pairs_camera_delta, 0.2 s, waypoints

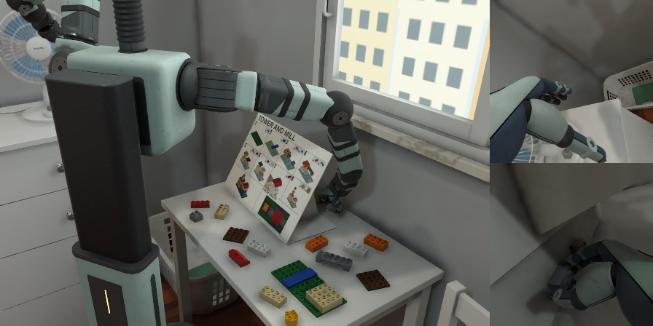R 298 146 1479, 35 72 60, -54 -37 76, 29, tips 13 16 105, 20 57 106, 5 58 106, -8 34 55. L -558 -318 1428, 1 90 43, -41 40 -82, 81, tips 13 10 103, 18 -89 104, 3 -90 105, -11 -90 102. Base. Camera 792, -1 -90 -43

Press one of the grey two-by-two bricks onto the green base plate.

R: position x=+3 y=-2 z=-9 rotation rx=+0.0 ry=+0.1 rz=-0.2 grip=-17 thumb thumb_x=+2 thumb_y=+20 thumb_z=-5 index index_x=-1 index_y=-8 index_z=-3 middle middle_x=+0 middle_y=-6 middle_z=-3 ring ring_x=+0 ring_y=+0 ring_z=-3 | L: position x=+0 y=+0 z=+0 rotation rx=+0.0 ry=+0.0 rz=-0.1 | base forward=+0 left=+0 turn_left=+0.0
